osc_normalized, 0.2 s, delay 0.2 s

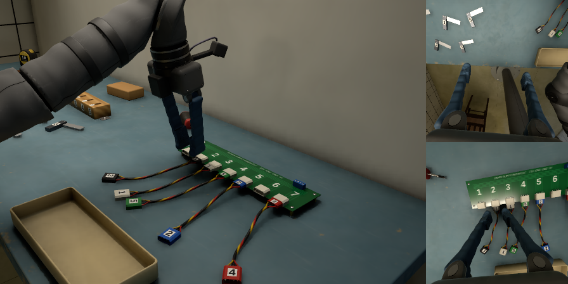R 660 -277 59, 19 -5 -98, -27 -96 0, 26. L 490 46 253, 0 0 -100, -38 -92 0, 124. Camera 121 -682 359, 77 50 -40, 55 -84 0

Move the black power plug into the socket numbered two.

[-0.046, 0.013, 0.158, 0.000, 0.000, 0.000, 0.59, 0.000, 0.000, 0.000, 0.000, 0.000, 0.000, -1.00]
